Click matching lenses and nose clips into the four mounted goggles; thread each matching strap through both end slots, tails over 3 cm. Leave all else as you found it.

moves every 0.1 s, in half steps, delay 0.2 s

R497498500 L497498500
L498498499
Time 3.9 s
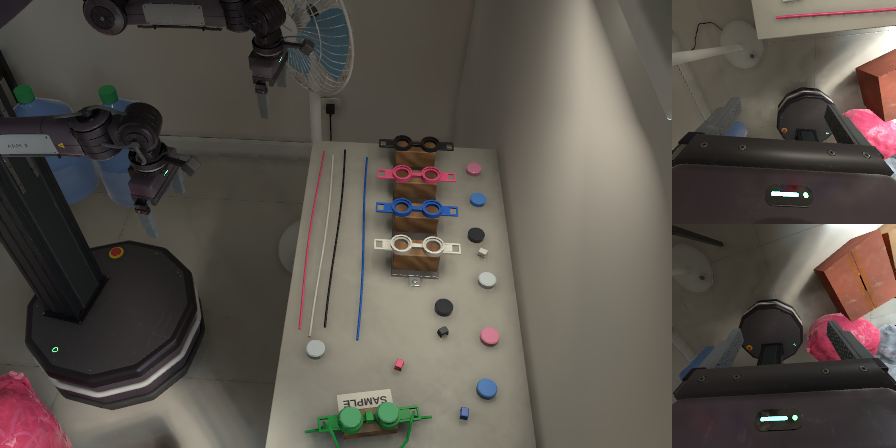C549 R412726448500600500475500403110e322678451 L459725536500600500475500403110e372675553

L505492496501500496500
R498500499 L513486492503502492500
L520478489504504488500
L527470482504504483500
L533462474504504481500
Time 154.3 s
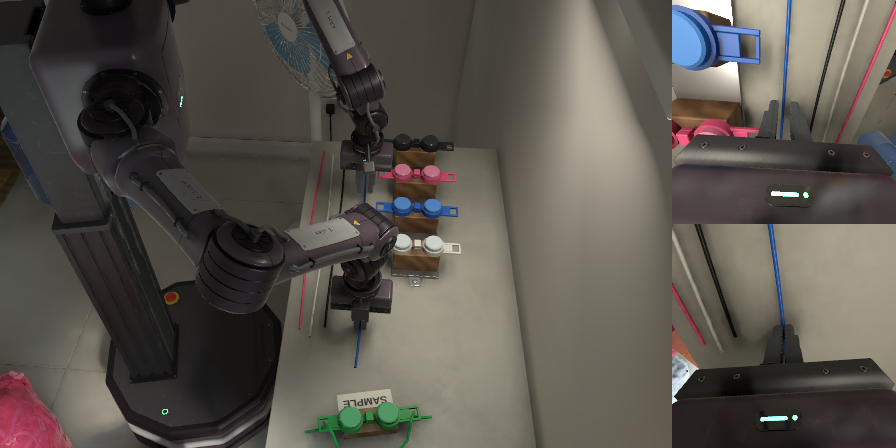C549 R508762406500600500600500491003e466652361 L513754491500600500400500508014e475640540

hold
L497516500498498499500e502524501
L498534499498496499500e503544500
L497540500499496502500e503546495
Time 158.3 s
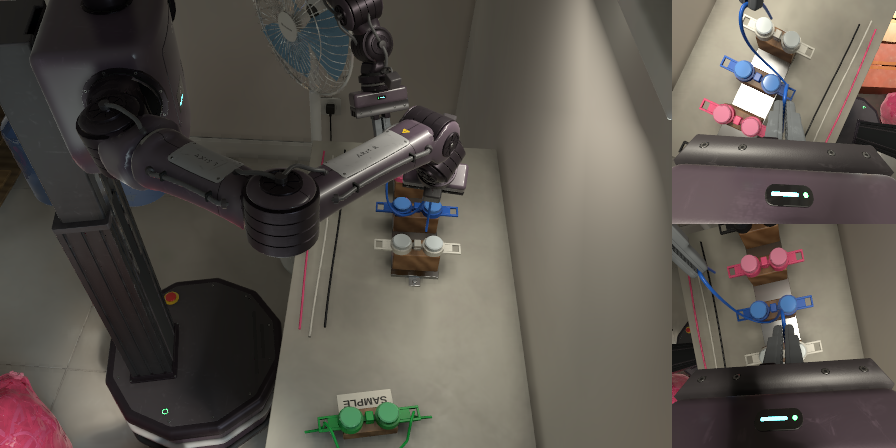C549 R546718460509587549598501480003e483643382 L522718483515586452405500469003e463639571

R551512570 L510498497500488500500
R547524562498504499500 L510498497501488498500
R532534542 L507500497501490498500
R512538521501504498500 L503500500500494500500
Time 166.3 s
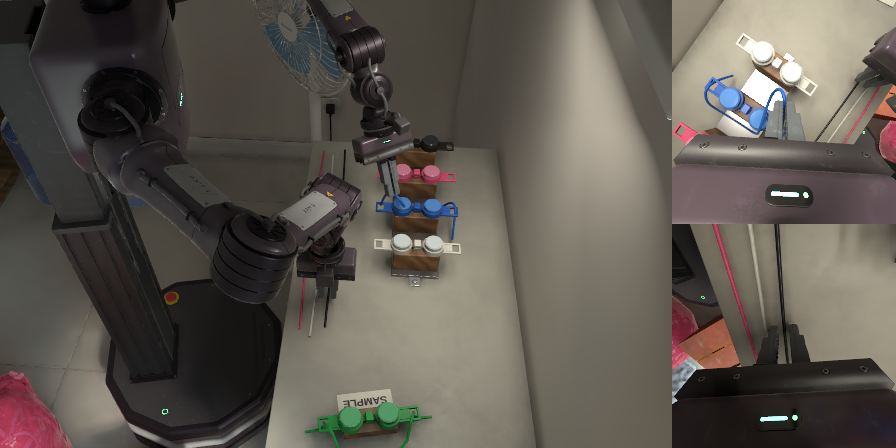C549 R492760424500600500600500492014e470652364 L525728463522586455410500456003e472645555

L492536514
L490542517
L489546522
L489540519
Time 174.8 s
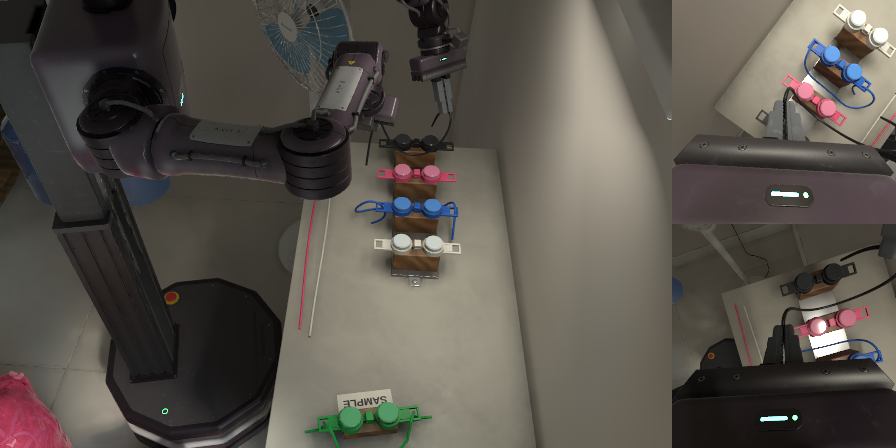C549 R518716509514587548596500471003e490641402 L563716513525587457414500449003e469639560

R515510545501506498500 L535548503500486500500
R506502516 L513546499501490498500
R497498500500502500500 L501526498
hold
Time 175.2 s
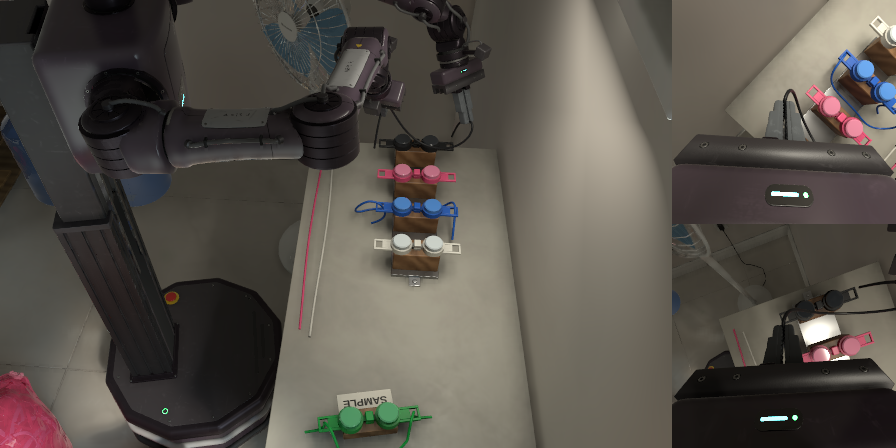C549 R521718518516587547595500467003e491643414 L570726514529586459418500442003e473647550

hold
R498498499
hold
hold
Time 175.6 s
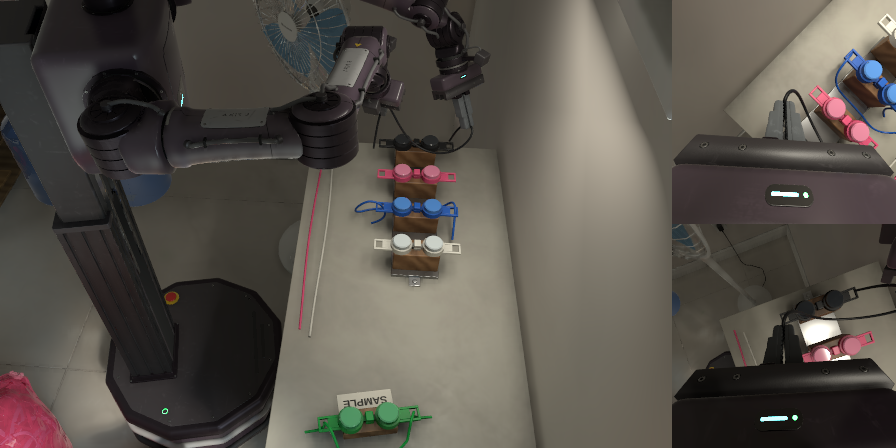C549 R521718518516587547594500467003e491643414 L570726514529586459419500442003e473648550

L491498499
R498498496
L494498498
hold
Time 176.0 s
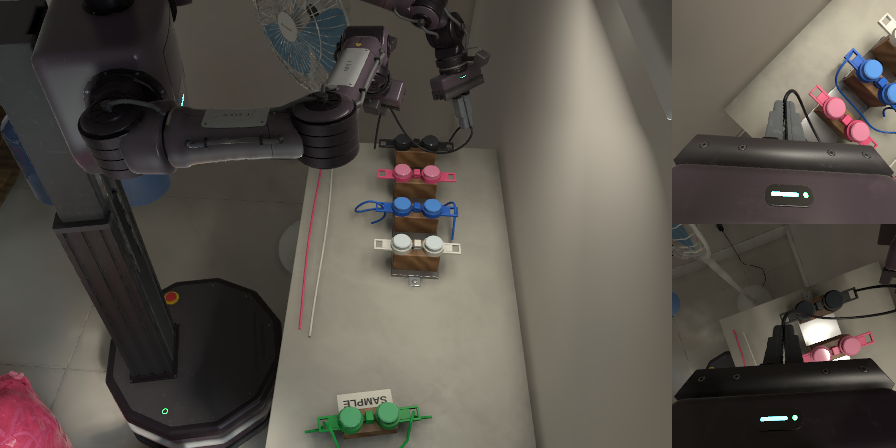C549 R521718518516587547594500467003e491643414 L570727514529586459419500442003e473648551

hold
hold
L494498498
hold
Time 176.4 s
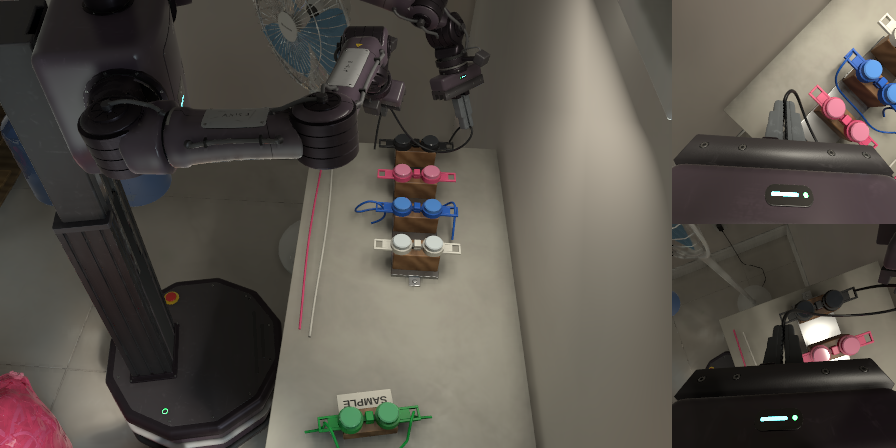C549 R521718517516587547594500467003e491643414 L570727514529586459419500442003e473648550

L494500498
L495502497
L495504497
L495506497
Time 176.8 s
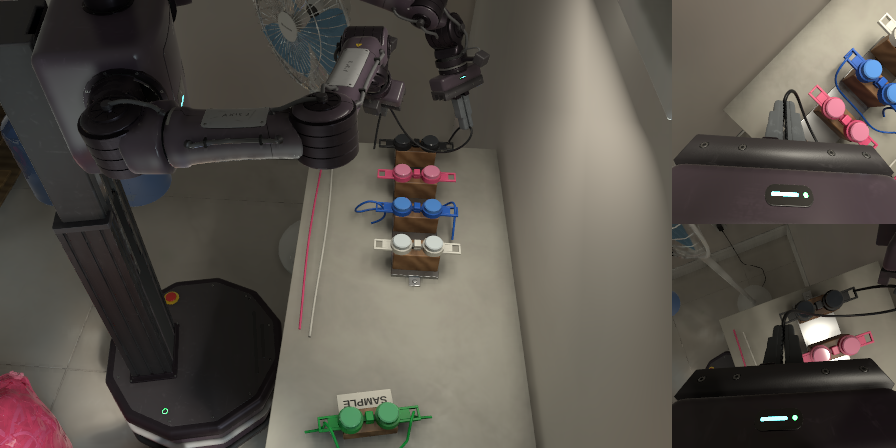C549 R521718517516587547594500467003e491643414 L570727514529586459419500442003e473648550

L494512498
L493522500
L491530506
L489536509
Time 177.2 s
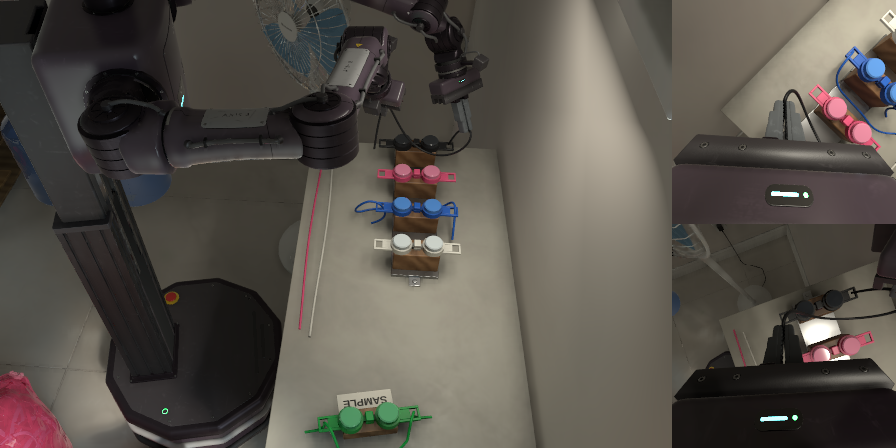C549 R521718517516587547594500467003e491643414 L569731514529586459419500442003e473650550

L486542512
L485546514
L484540516
L486528512
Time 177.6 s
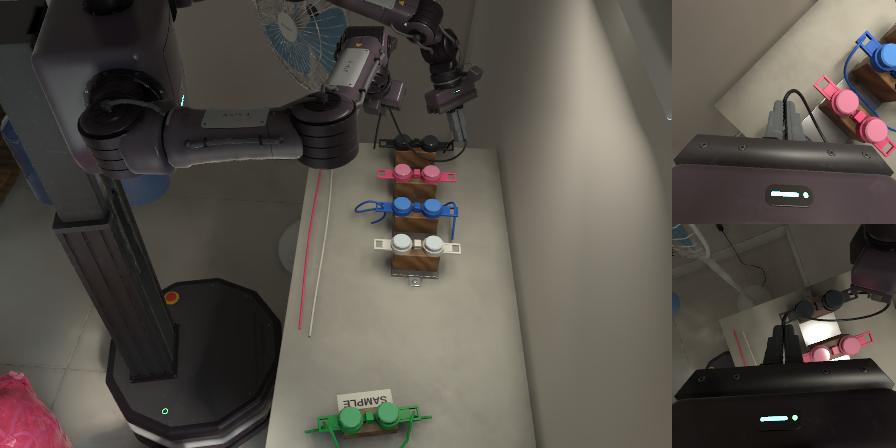C549 R521718517516587547594500467003e491643414 L567741517529586459419500442003e473655551

L491512506
hold
L494498498
hold
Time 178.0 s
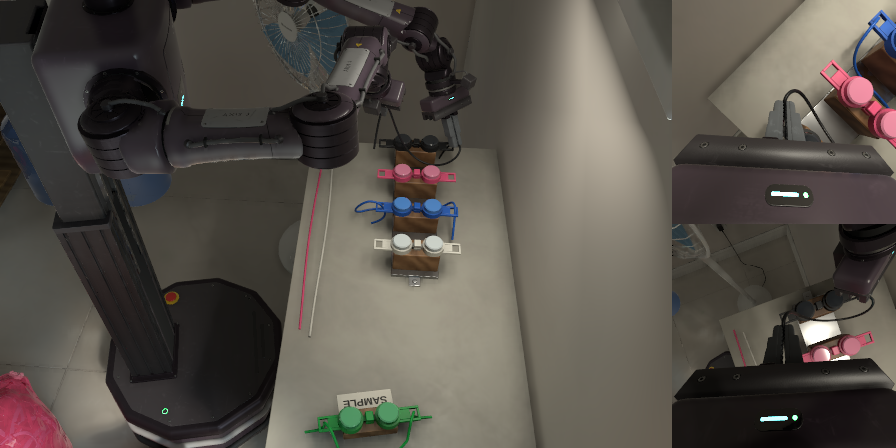C549 R521718518516587547594500467003e491643414 L567744518529586459419500442003e472658552

hold
hold
L496498499500500500511
hold
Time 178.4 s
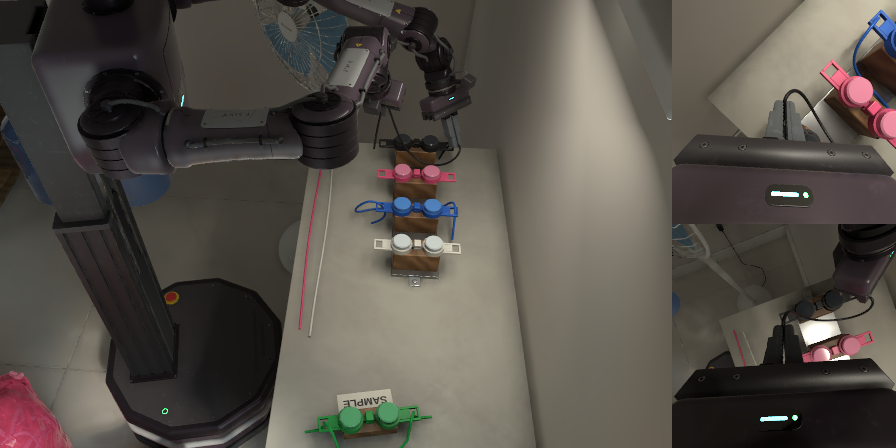C549 R521718517516587547594500467003e491643414 L567744518529586459419500442003e472658552

hold
hold
hold
hold
L492486501
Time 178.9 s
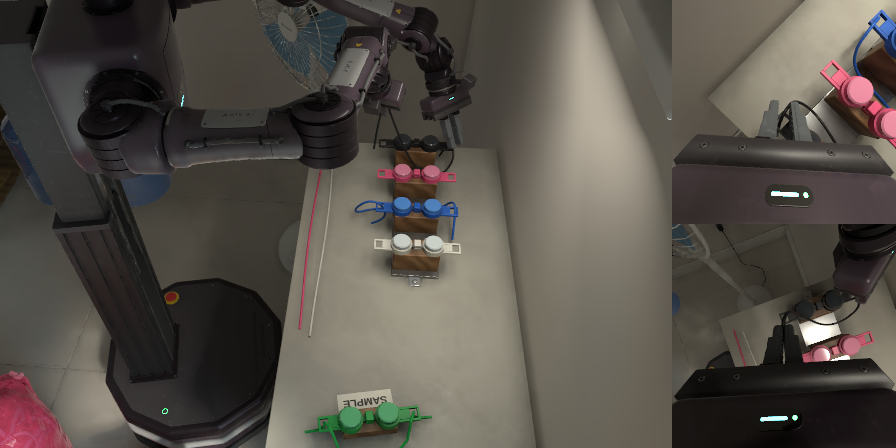C549 R521718517516587547594500467003e491643414 L567744518529586459419500442014e472658552

L486464510e495474518
L484438516503498502500
L486414512510500507500
L486404512513500509500
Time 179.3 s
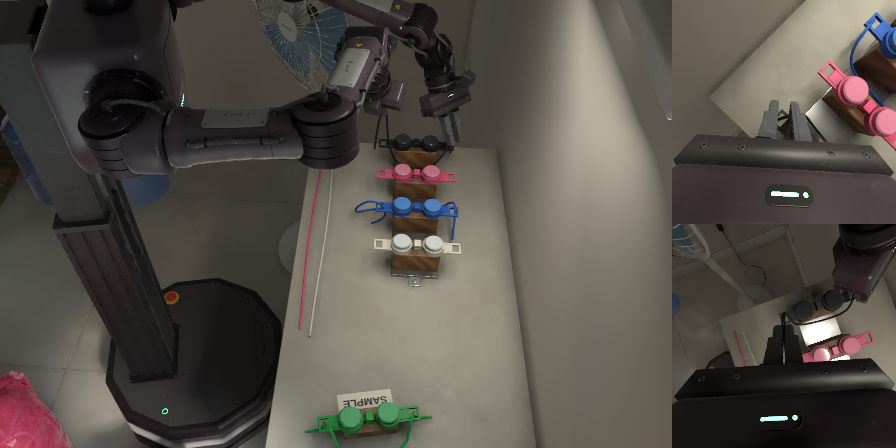C549 R521718517516587547594500467003e491642414 L565739520529587459419500442014e471651557

L480406525515500510500
L467424547518500513500
L454450568523500516500
L446474584525500520500
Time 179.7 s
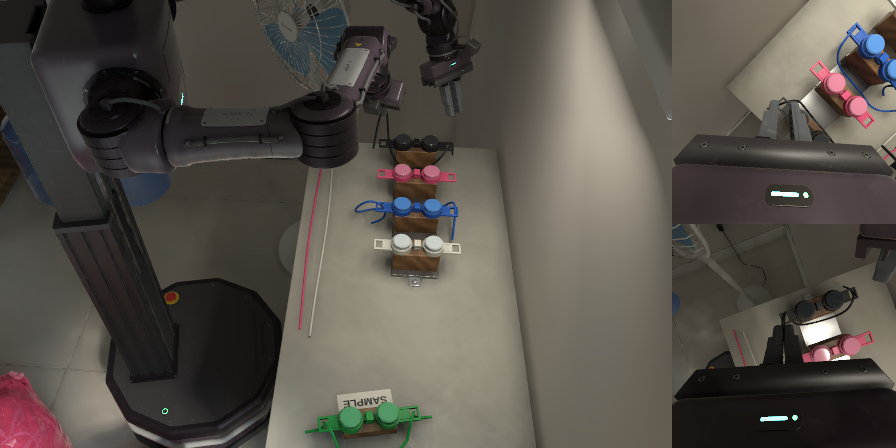C549 R521718517516587547594500467003e491642414 L562719525523592468419500441014e470638558

L441488593523500519500e498468489
L442496596523500516500e494476501
L440498595523500516500e495486504
R500498510 L446500584520500514500e500494500
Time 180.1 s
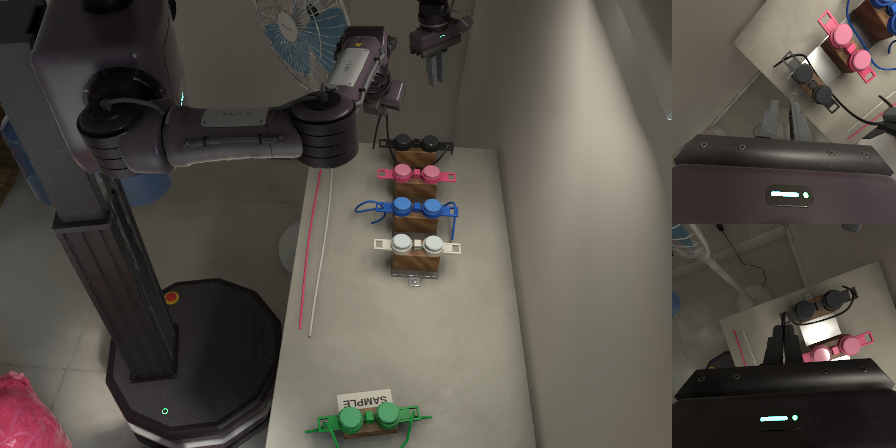C549 R521718517516587547594500467003e491642414 L549714547509599488419500441014e467630559

R510498534 L457500565516500512500e501496496
R520504558 L470500542511500508500
R525514576 L486498517
R521528571 L495500504
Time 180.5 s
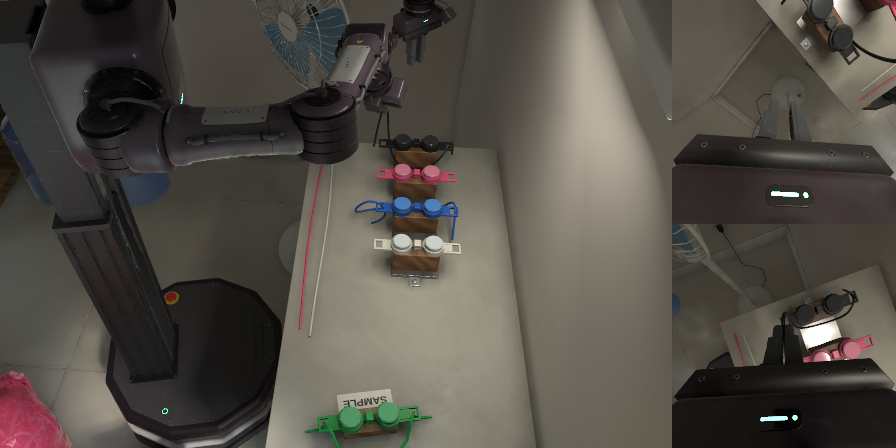C549 R523718523516587547594501467003e491643422 L541714561501600499419500441014e465627562

R513540541
R505536513
R500516500
hold
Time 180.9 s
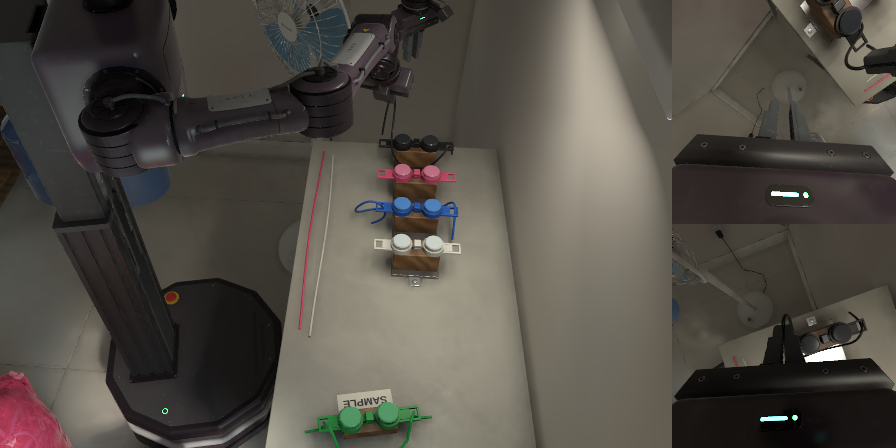C549 R528726536516587547594501467003e489648435 L541714563500600500419500441014e465627561

L495498497
hold
hold
hold
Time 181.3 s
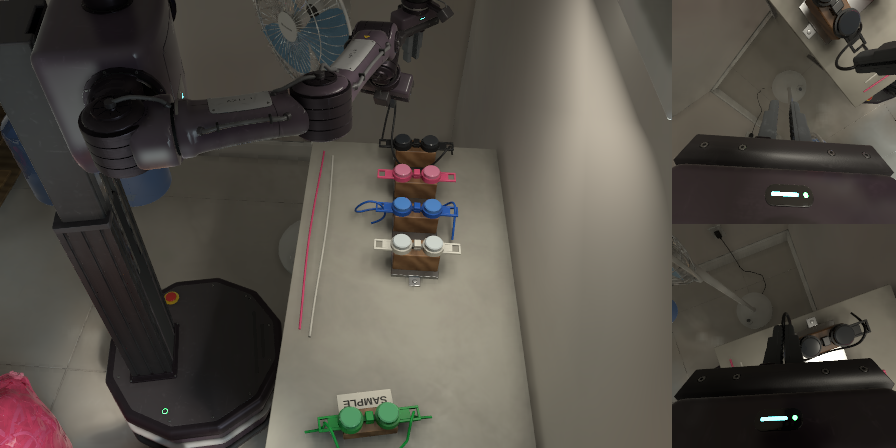C549 R527727536516587547594500467003e489649435 L540714562500600500419500441014e465627561

R500502497
R501504498
R500504500
R500506500
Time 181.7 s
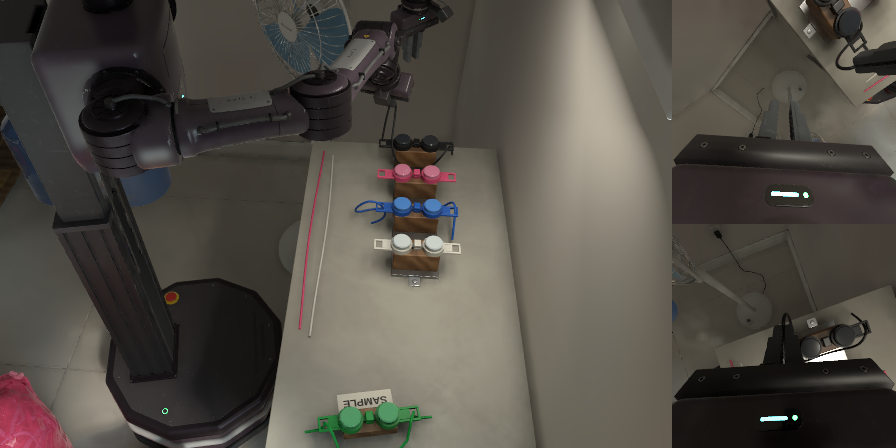C549 R528727536516587547594500467003e489649435 L540714563500600500419500441014e465627561

R498514496
R496524492
R495532489
R493536485e500516500
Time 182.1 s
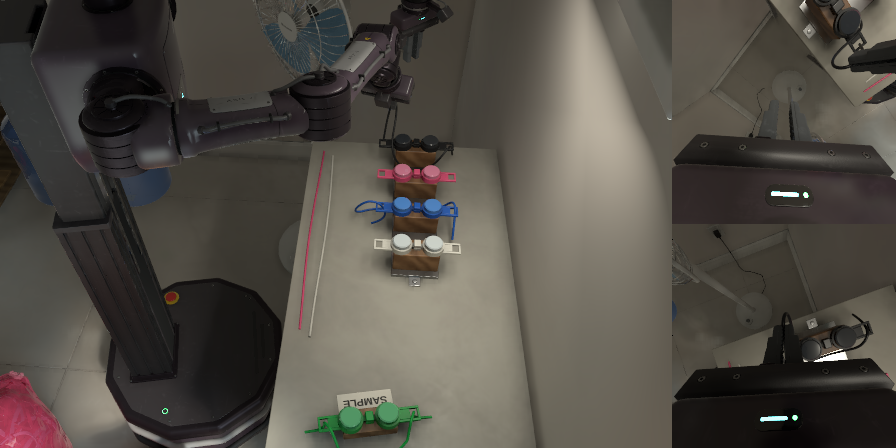C549 R528730536516587547594500467003e489651435 L540714563500600500419500441014e465627561

R491542481
R491544479
R489538480
R491528481
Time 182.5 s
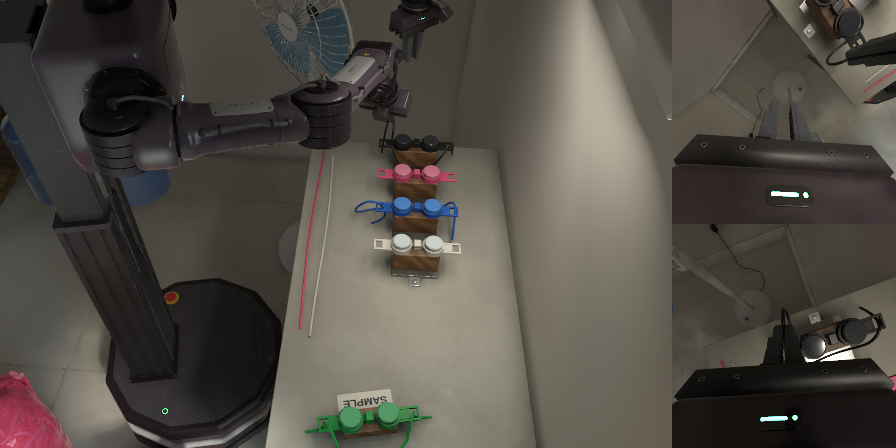C549 R527739533516587547594500467003e489655433 L540714562500600500419500441014e465627561

R495512489
hold
hold
R497498498
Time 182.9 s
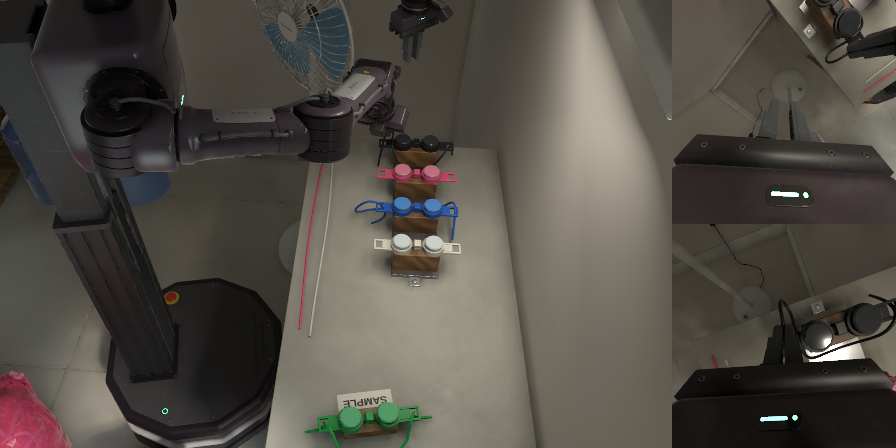C549 R526744531516587547594500467003e490658432 L541714562500600500419500441014e465627561

hold
hold
R500498497500500500511
hold
R497498498
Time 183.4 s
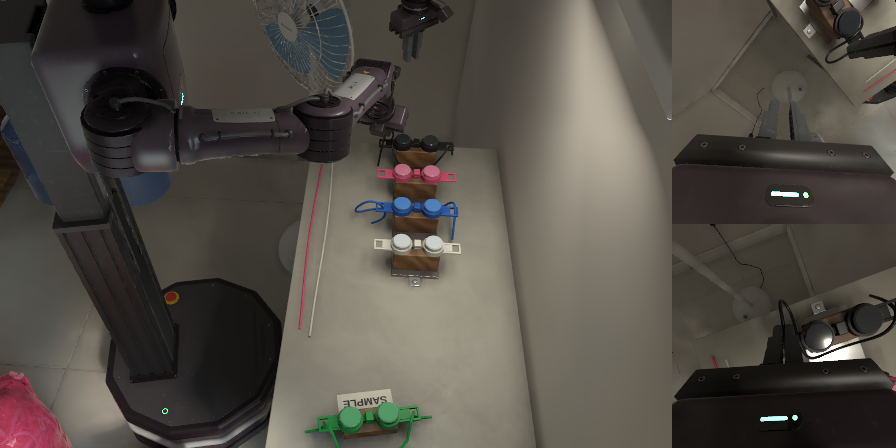C549 R526744531516587547594500467003e490658432 L540714562500600500419500441014e465627561

hold
hold
hold
R496484492
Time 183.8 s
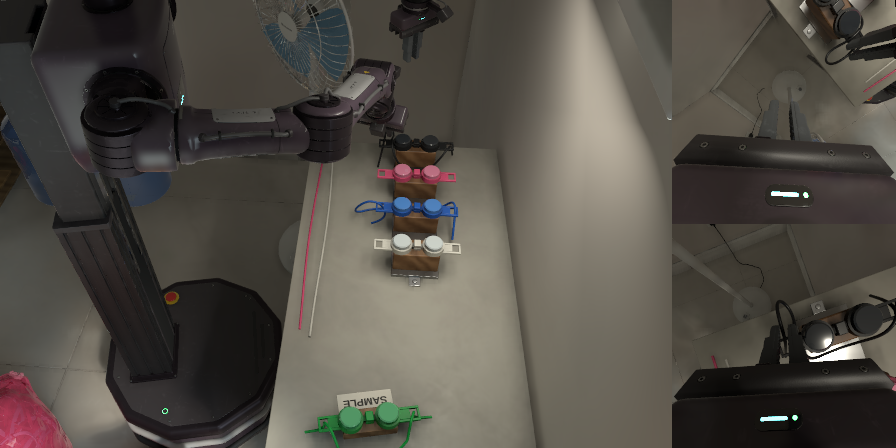C549 R526744531516587547594500467014e490658432 L540714562500600500419500441014e465627561

R493460483
R487444464 L486502488500504500500
R479442443497498500500e510460448 L469508468500508500500
R471454423494496501500 L450514450500514500500
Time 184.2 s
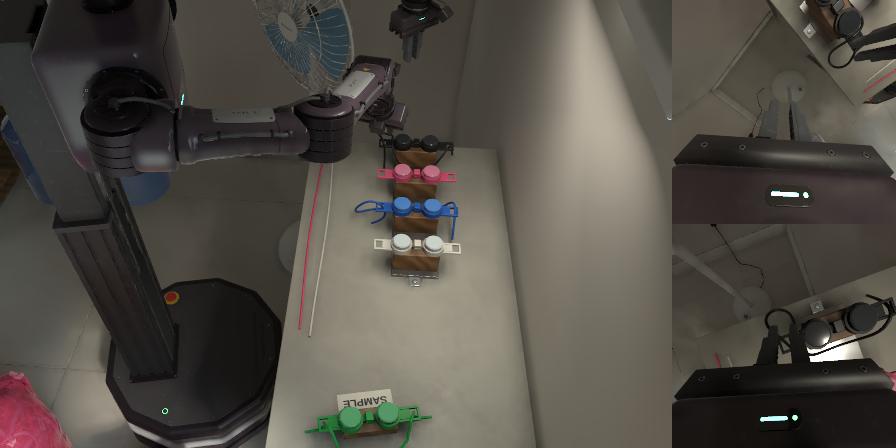C549 R525739528516587547594500467014e491654426 L540715562500600500419500442014e465627562

R461478406489494502500 L436518438500518500500
R458494397486494502500e496476429 L430522429500520500500
R461498396486494502500e492478428 L430524426500520500500
R462502395487494505500e488484430 L428524425500520500500
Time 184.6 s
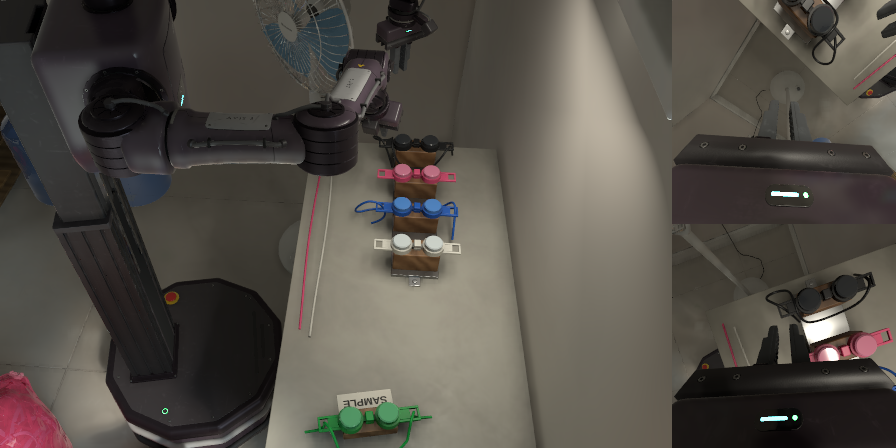C549 R517731508514590541595499470014e491646409 L527719549500600500412500453014e459624571

R460502393487494505500e483486427 L427524426500520500500
R459502395488494504500e479488429 L429524428500520500500
R459502395488494504500e475490431 L427526426499522502500
R461502396488494504500e471490433 L430534429499522502500
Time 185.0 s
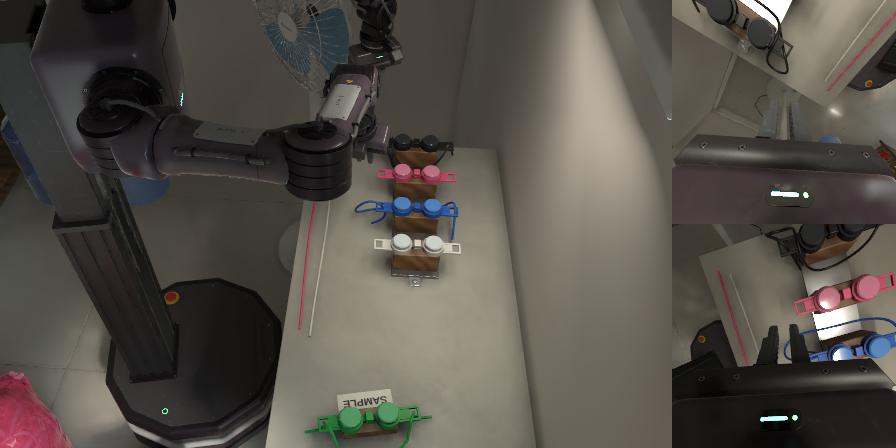C549 R510731487511593534597498474014e487643392 L514724535501600500406501466014e457625574

R461500396489494502500e464488430 L435544432500524500500
R461500396488494504500e459490430 L443558442500524500500
R461500396488494504500e456494434 L453572452499522502500
R461500396488496504500e450496435 L465586466499522502500
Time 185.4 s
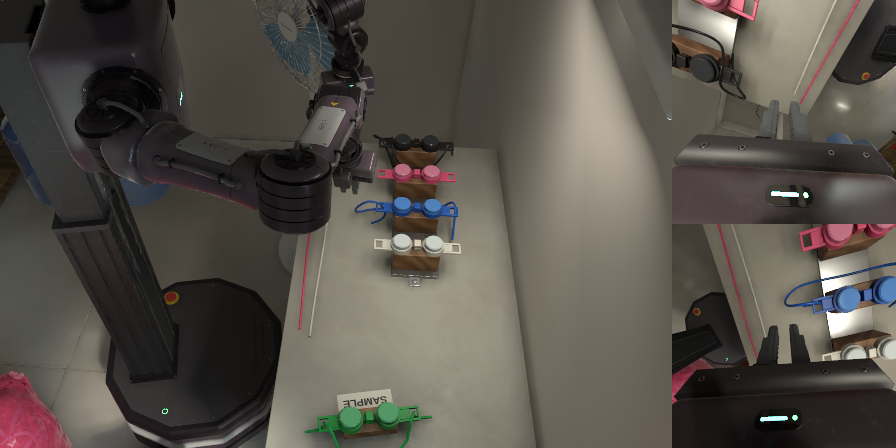C549 R501731464508596526598498479014e479640376 L499733520500600500401500483014e460628571

R460502398486496502500e448498441 L478594479500520500500
R461506399486494502500e444502444 L489586492498516499500
R462514402486494502500 L496566499498512499500e513552489
R464532409486494502500 L496542502501508498500e506542499
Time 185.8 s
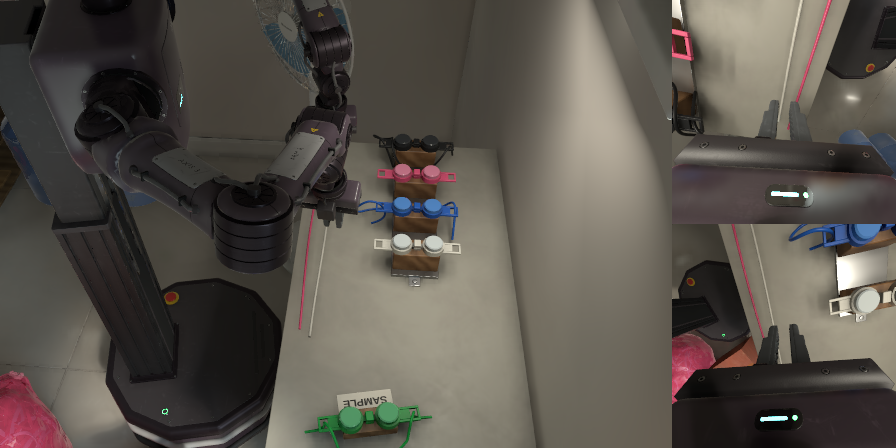C549 R492732438504599516599498483014e466640361 L492755513500600500400500500014e466639565

R469556419485492504500 L497516500
R477578439485494504500
R485592462488494504500
R493586483489496502500e528540520
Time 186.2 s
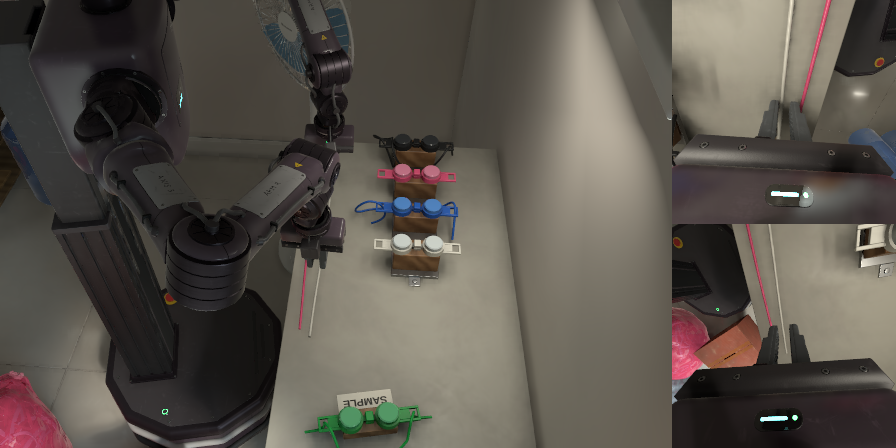C549 R485744421501600506599499488014e458645355 L492760513500600501400500504014e467644565

R496570495493498500500e527536524
R496544502496498499500
R496516502
hold
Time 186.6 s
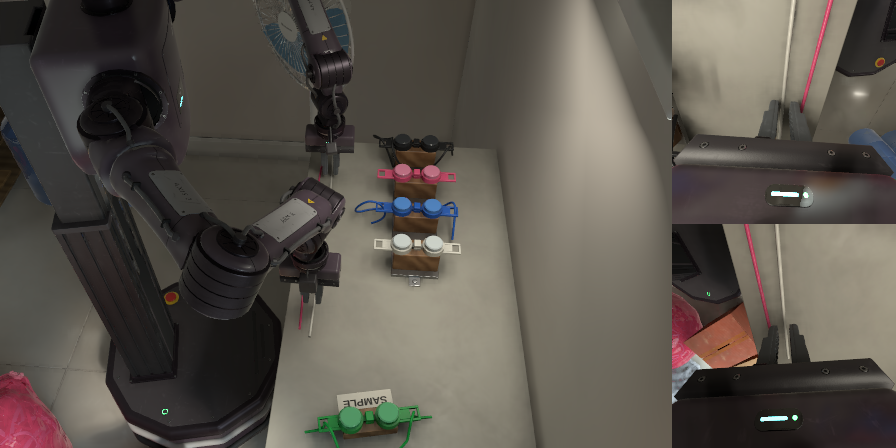C549 R484760418500600500600500491014e464651359 L492760513500600501400500504014e467644565

hold
hold
hold
hold
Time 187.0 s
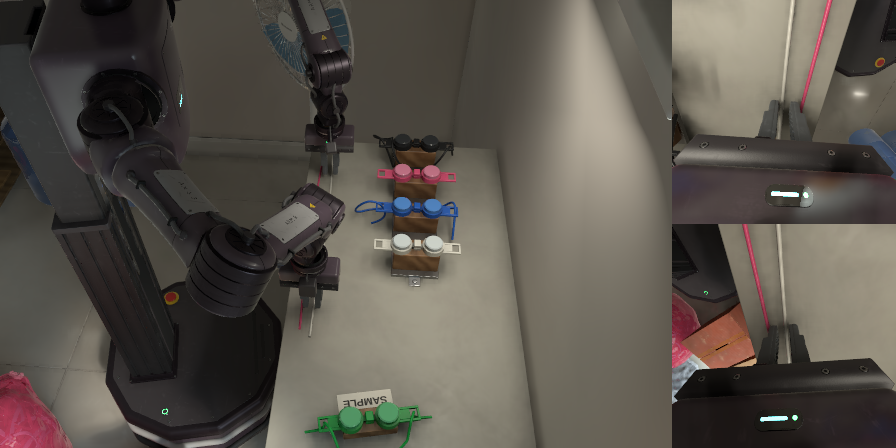C549 R484761418500600500600500491014e464651359 L492760513500600501400500504014e467644565

R500496503 L499500504
L501500506
L500498503
hold
hold
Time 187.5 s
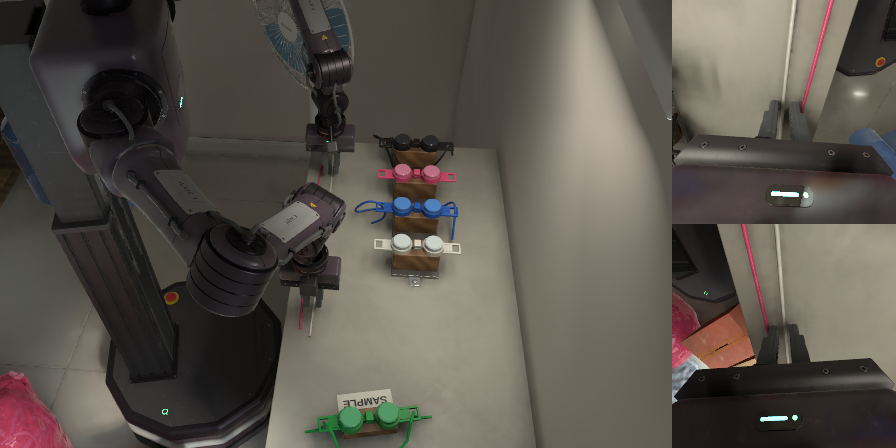C549 R484760418500600500600500491014e464651359 L493760513500600500400500504014e467645565

R498504513 L498504489e503516500
R500508524 L497510476e507530493
R503512527500502500500 L499514477e509526487
R503514520 L498512482497500500500
R500510510 L498510489
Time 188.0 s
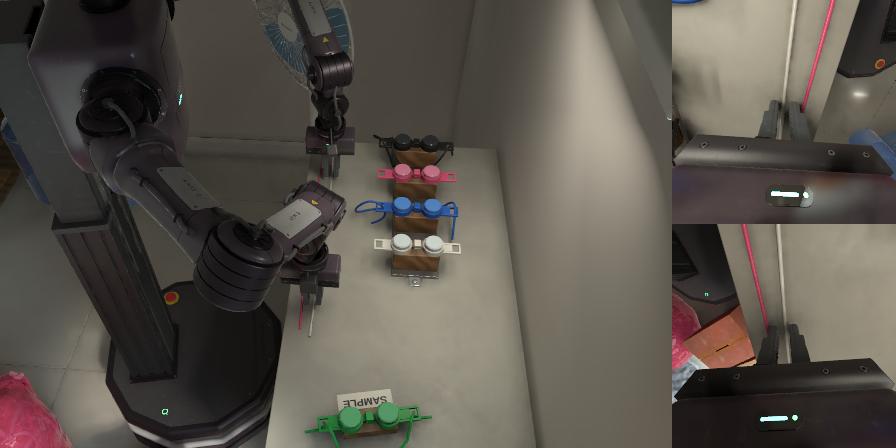C549 R485762422500600500600500490014e468653362 L493763509500600500400500504014e468649564

R498508503 L497508498500500500500
L496504502
hold
R499500502500500500486 L499500502500500500486
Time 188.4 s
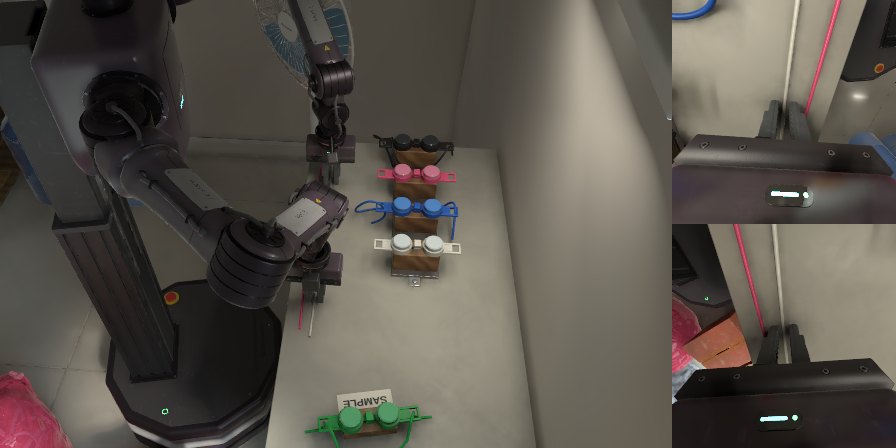C549 R485764423500600500600500490014e469654363 L493764508500600500400500504014e468651563

hold
hold
hold
hold
hold
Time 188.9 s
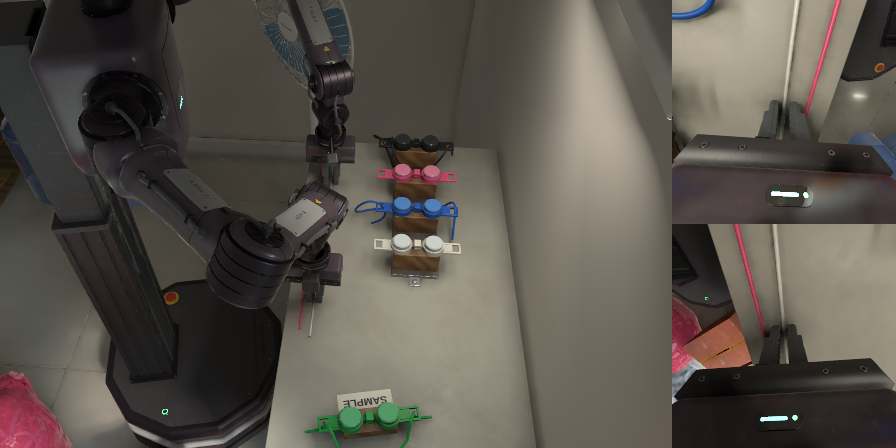C549 R485764424500600500600500490003e469654363 L493764508500600500400500504005e468651563

hold
hold
R499474502 L496474499
R499444504501500498500 L497444498498500499500
R497416508508500499500 L497416493491500499500
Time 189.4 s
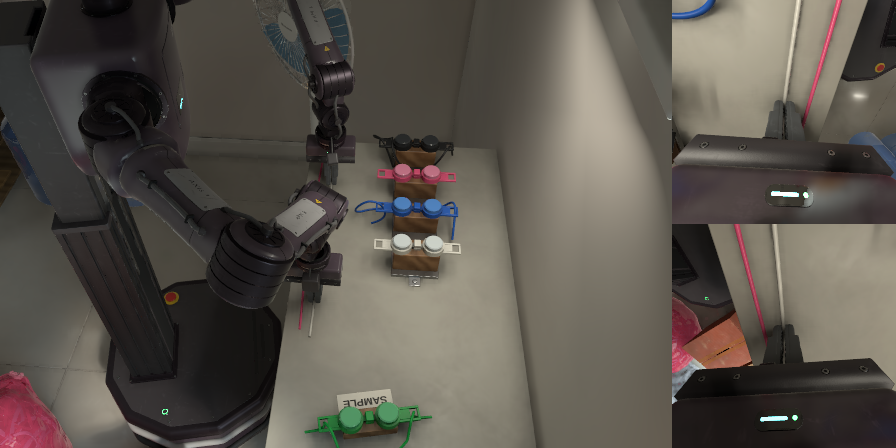C549 R485762424500600500600500490003e468653363 L493762508500600500400500504003e468649563

R497400510516500499500 L497402490484498501500
R497396510518502498500 L497394490482494502500e465452546
R499396512518504498500 L499394492480490501500e461454541
R512396514518504498500 L505398486480488501500e464462533
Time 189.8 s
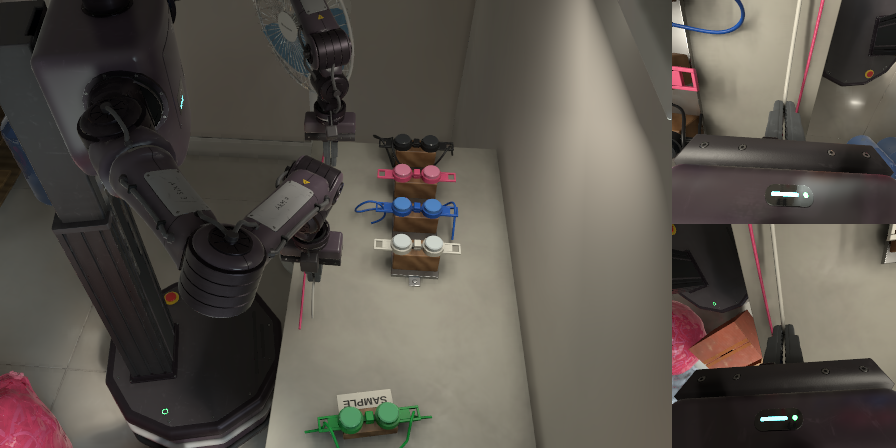C549 R485742425502599510599499489003e458647354 L492742506500599490400500502003e462639572

R527400517520504499500 L511404478480486501500
R549416525520504499500 L520418465481486499500
R568438531518504498500e517480510 L529438452481488499500
R585462536520504497500e531478519 L536462442480488498500
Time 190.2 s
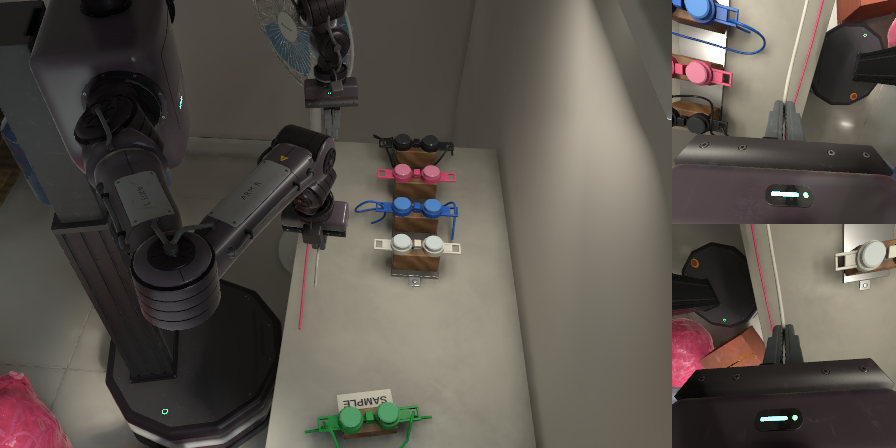C549 R494719430504596526599500486003e450644350 L496719499503596474400500490003e455633578

R593482539520504497500e540488526 L538482439480486498500
R593492539520504497500 L537492438481486496500
R591494537519504494500 L537496438482488495500
R591496537519504494500 L538496436480488493500
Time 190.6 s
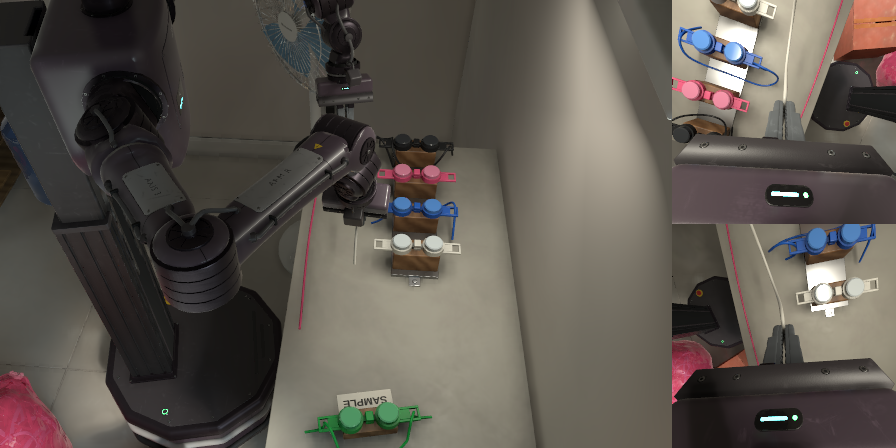C549 R515715438506591540599501483003e458641355 L505715485508591460402500480003e459635575

R591498537518504495500 L538496436482486495500e524520473
R591498537511504498500 L537496441488486496500e529512459
R592498536504504498500 L538500443496486499500e533506450
R592500536500506497500 L538502443498486499500
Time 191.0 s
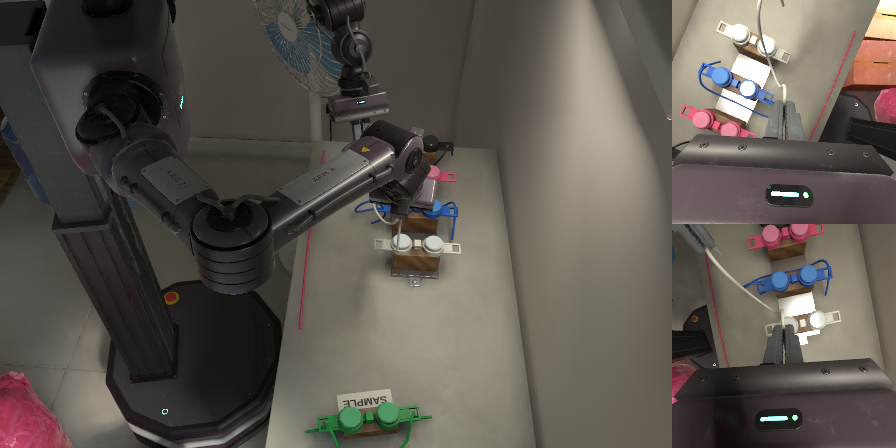C549 R533715445509587549598501481003e469641364 L513715473514587452404500472003e464639569

R589506534498506499500 L535504444498488499500
R581524531 L533510447501488498500
R571538528500504497500 L530514455501486498500
R543548518500504497500 L517510473498488499500
